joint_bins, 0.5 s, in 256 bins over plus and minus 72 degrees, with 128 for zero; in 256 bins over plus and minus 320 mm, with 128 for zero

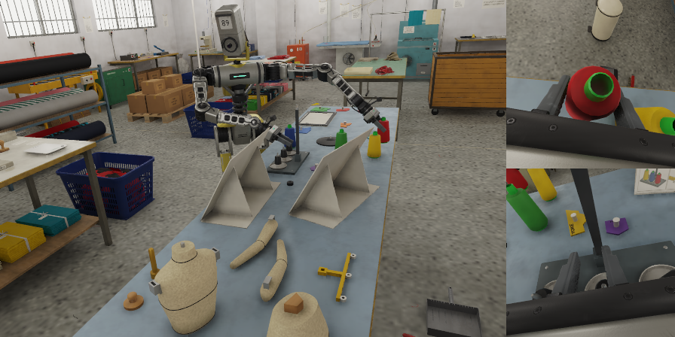R joints 62 7 -89 73 43 -20 24, 523 174 107, 43 76 -48, 87 -50 0, 32. L joints 89 67 -123 55 -121 32 -108, 518 700 125, 45 57 -68, 78 -62 0, 59. Torso joints 455. Base. Camera 2317 -311 712, -92 15 -37, 18 98 -6

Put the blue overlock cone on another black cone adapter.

149 135 114 170 153 109 120 167 151 120 137 151 116 190 153 113 128 128 128 128
